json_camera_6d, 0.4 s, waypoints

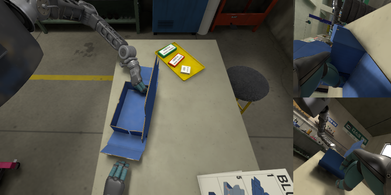R -103 280 536, 16 -24 96, 13 -96 -26, 31, tips 15 24 124, 21 70 125, 4 69 125, -12 70 122. L -8 -42 767, 61 61 52, 13 -71 69, 0, tips 13 -41 123, 21 -51 125, 5 -55 124, -13 -59 121. Base. Camera 667, -2 -50 -87
{"right": {"position": [-0.103, 0.280, 0.536], "rotation": [-0.979, -0.165, 0.121, 0.129, -0.957, -0.259], "gripper": 0.031, "thumb": [0.015, 0.024, 0.124], "index": [0.021, 0.070, 0.125], "middle": [0.004, 0.069, 0.125], "ring": [-0.012, 0.070, 0.122]}, "left": {"position": [-0.008, -0.042, 0.767], "rotation": [-0.786, 0.352, 0.509, 0.127, -0.713, 0.690], "gripper": 0.000, "thumb": [0.013, -0.041, 0.123], "index": [0.021, -0.051, 0.125], "middle": [0.005, -0.055, 0.124], "ring": [-0.013, -0.059, 0.121]}, "base": [0.000, 0.000, 0.000]}

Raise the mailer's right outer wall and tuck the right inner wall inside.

{"right": {"position": [-0.093, 0.249, 0.562], "rotation": [-0.978, -0.166, 0.126, 0.140, -0.971, -0.192], "gripper": 0.030, "thumb": [0.015, 0.024, 0.124], "index": [0.022, 0.070, 0.126], "middle": [0.004, 0.070, 0.125], "ring": [-0.012, 0.071, 0.122]}, "left": {"position": [-0.010, -0.040, 0.775], "rotation": [-0.794, 0.348, 0.498, 0.120, -0.714, 0.690], "gripper": 0.000, "thumb": [0.022, -0.077, 0.103], "index": [0.019, -0.029, 0.114], "middle": [0.005, -0.043, 0.118], "ring": [-0.012, -0.051, 0.117]}, "base": [0.000, 0.000, 0.000]}
